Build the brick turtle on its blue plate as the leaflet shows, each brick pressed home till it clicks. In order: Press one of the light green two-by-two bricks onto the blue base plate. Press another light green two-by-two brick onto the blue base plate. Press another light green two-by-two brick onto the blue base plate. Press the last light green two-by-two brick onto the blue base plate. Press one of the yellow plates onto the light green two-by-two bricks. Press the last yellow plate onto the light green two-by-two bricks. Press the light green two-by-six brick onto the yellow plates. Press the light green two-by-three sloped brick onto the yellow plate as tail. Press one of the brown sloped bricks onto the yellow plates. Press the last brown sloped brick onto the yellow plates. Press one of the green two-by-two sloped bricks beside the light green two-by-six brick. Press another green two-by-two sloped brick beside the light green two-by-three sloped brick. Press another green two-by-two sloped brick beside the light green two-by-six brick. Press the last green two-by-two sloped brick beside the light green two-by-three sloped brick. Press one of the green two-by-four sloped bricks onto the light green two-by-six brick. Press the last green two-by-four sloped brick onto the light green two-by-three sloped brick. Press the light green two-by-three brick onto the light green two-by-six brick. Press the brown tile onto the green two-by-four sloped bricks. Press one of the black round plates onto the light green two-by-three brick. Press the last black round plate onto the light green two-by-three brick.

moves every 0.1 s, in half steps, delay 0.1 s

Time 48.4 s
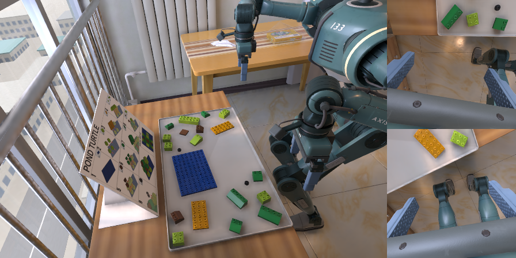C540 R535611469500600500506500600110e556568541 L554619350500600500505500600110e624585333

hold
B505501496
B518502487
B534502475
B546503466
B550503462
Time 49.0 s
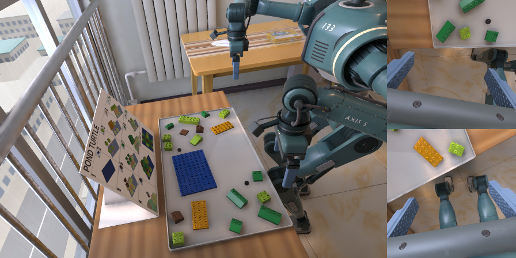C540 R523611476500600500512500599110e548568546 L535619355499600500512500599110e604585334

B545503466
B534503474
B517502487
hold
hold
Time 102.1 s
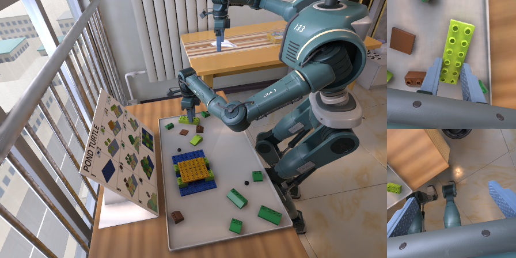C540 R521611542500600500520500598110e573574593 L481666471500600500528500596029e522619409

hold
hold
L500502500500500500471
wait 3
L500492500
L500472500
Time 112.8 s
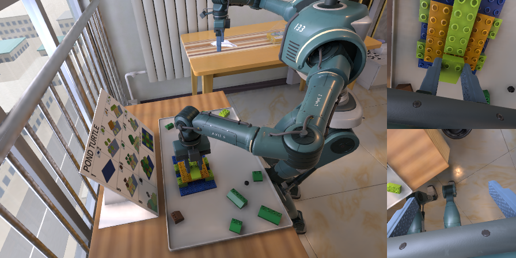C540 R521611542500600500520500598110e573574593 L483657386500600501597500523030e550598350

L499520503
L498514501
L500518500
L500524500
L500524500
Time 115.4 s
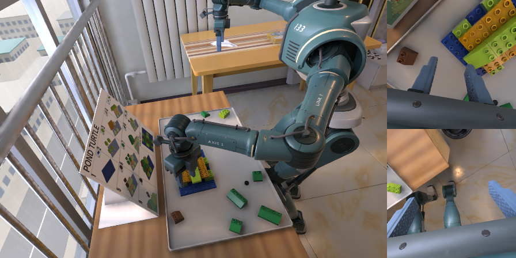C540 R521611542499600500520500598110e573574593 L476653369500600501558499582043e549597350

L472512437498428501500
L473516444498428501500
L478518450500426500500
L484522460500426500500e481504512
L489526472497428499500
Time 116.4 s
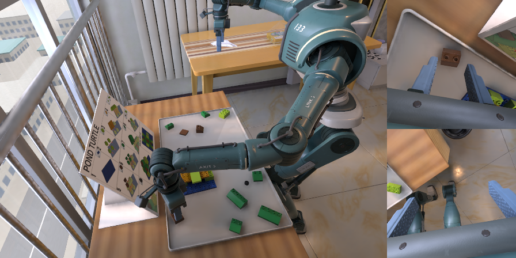C540 R521611542500600500520500598110e573574593 L468661351501600500450500587043e543601355

L500500500
hold
L501504502498500501500
L503510501
L503520498
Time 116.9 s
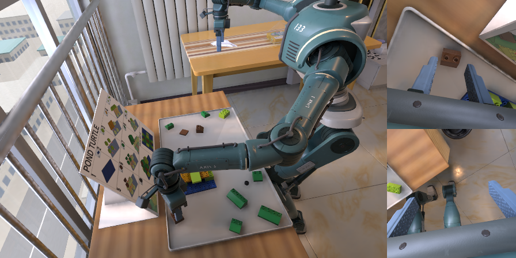C540 R521611542500600500520500598110e573574593 L469662351500600500450500586043e544601355

L502528499
L500528500
L498522501
L498514501
L500506500
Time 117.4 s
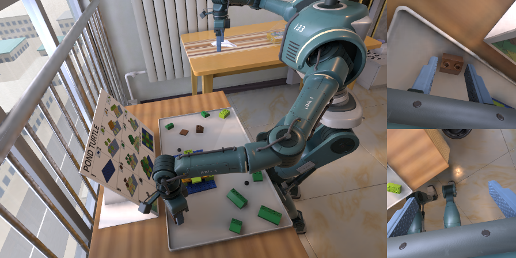C540 R521611542500600500520500598110e573574593 L469668350500600500450500586043e543604356

hold
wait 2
L500500500501498502460
L500500500501498502460
L500500500500500500461
hold
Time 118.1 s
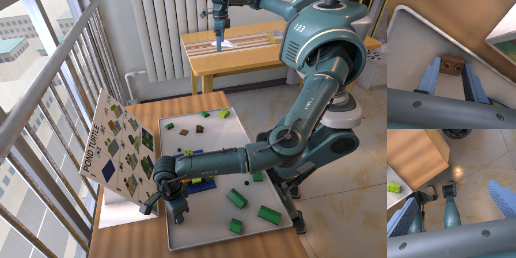C540 R521611542500600500520500598110e573574593 L469669350500600500449500586031e544604356

hold
hold
L500488500
L501470502500502500500
L506452510500506500500
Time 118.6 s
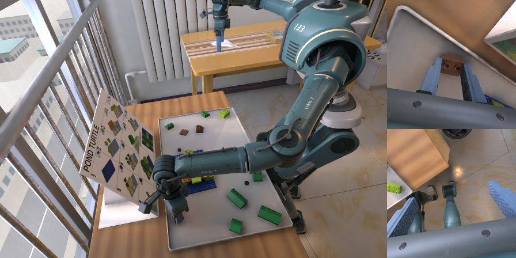C540 R521611542500600500520500598110e573574593 L469666350500600500450500586030e544603355

L514438529500510500500
L525438550500512500500
L535446573500514500500
L545460588501516497500
L546474594501514497500e516488487
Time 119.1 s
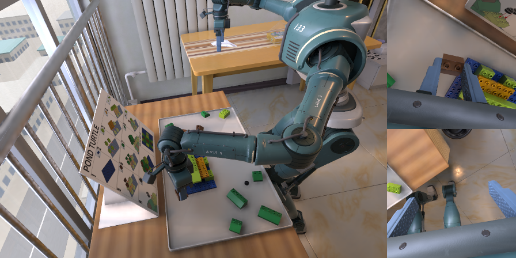C540 R521611542500600500520500598110e573574593 L477650368499600499462500592030e550598349

L547486598502514499500e509490492
L547494596502514499500
L543502589502514499500
L538512578502514499500
L529518560502514499500
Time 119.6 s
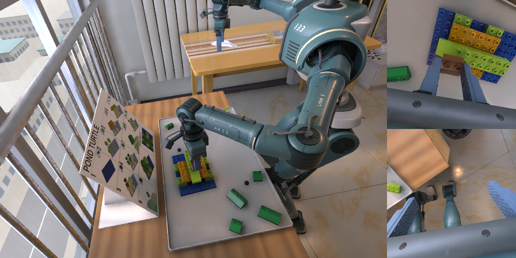C540 R521611542500600500520500598110e573574593 L487650389499600500472500596030e551598349

L517520537502510499500
L507516519502506499500
hold
L501502502
hold
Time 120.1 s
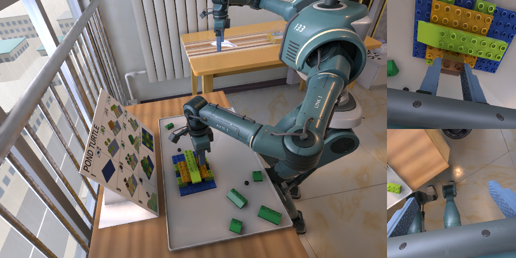C540 R521611542500600500520500598110e573574593 L489653395500600500478500597030e550600350

hold
L498510501
L498522501
L498528501
L497526499
L496520498
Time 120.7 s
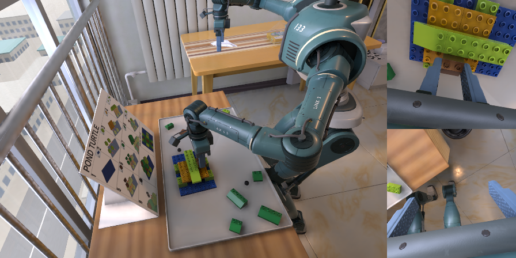C540 R521611542500600500520500598110e573574593 L489658395500600500478500597030e550601350

L497514499
L500518500
L501524502
hold
hold
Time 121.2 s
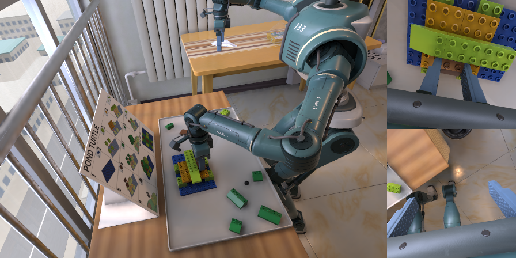C540 R521611543499600500520500598110e573574593 L489660395499600500477500597030e550602351

L502510499
L502504499
L500502500
hold
hold
hold
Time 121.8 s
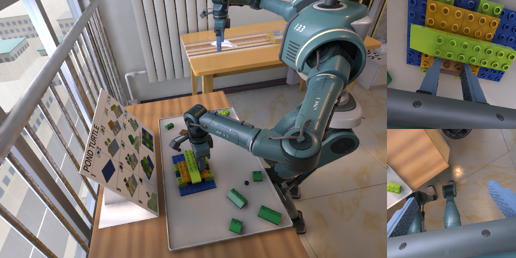C540 R521611542500600500520500598110e573574593 L489660395499600500477500597030e550602351

L501502502499500498513
hold
L500500500
hold
L500488500
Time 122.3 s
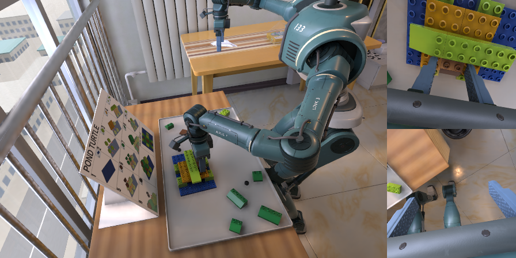C540 R521611542500600500520500598110e573574593 L489661395500600500477500597043e550602351

L500472500
L499460517500504500500
L499462546500508500500
L501472575500512500500
L501482594500514500500
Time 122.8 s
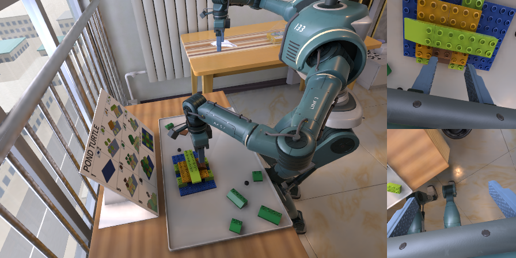C540 R521611542500600500520500598110e573574593 L489652406500600500484500599043e545603354

L499490603500514500500
L501498604500514500500e446520561
L501504604500514500500
L501506604500512500500
L502512603500512500500
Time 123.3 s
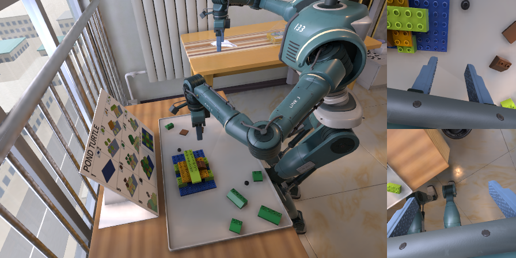C540 R521611542500600500520500598110e573574593 L489652432500600499495501600043e532610371

L501518602500514500500
L501526590502514499500
L498530575503514501500
L500532552501512502500
L501532531500508500500
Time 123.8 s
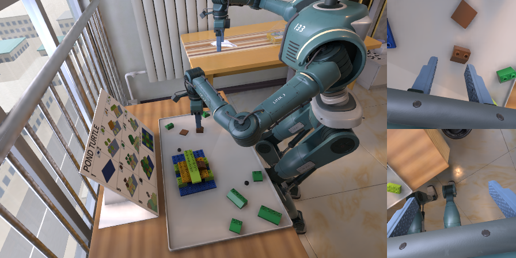C540 R521611542500600500520500598110e573574593 L489659454500600500508500600043e525615388

L500524512500506500500
L499510503
hold
hold
L498506501
L498514501503498501500
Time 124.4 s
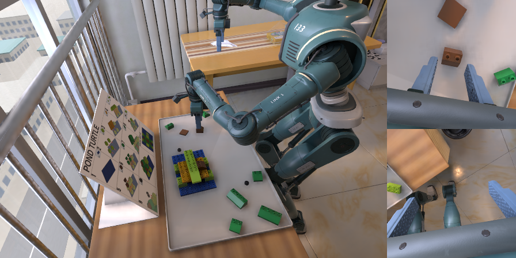C540 R521611542500600500520500598110e573574593 L489662455500600500510500599043e525616390

L500524500
L499530498500500500500
L500526500
L500518500
L500508500
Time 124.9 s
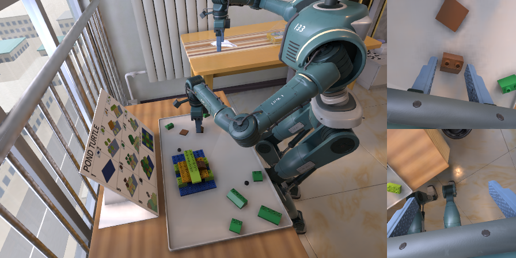C540 R521611542500600500520500598110e573574593 L488668455500600500510500600043e526619390

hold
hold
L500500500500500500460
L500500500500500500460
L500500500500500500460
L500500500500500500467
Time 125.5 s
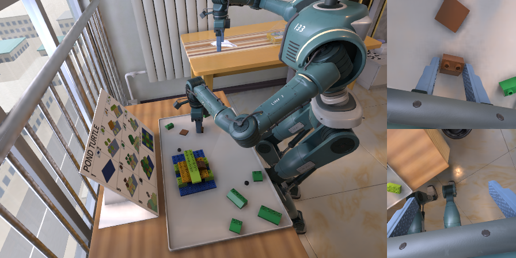C540 R521611542500600500520500598110e573574593 L488668455500600500510500600031e526619390

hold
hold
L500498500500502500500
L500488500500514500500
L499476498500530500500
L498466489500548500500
